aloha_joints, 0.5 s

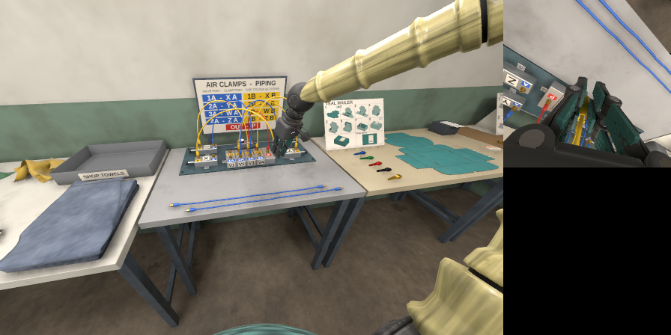R joints 167 34 9 118 -47 -42 15, 676 -325 177, 33 8 -94, -24 97 0, 12. Torso joints 442. Base. Head -18 34. Camera 134 -29 509, 78 -26 -57, -32 -95 0
[2.920, 0.589, 0.158, 2.052, -0.817, -0.726, 0.269, 0.11, 0.442, 0.000, 0.000, 0.000, -0.321, 0.601]

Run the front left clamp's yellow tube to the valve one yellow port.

[2.782, 0.316, 0.200, 1.979, -0.803, -0.452, 0.579, 0.00, 0.443, 0.000, 0.000, -0.001, -0.320, 0.601]
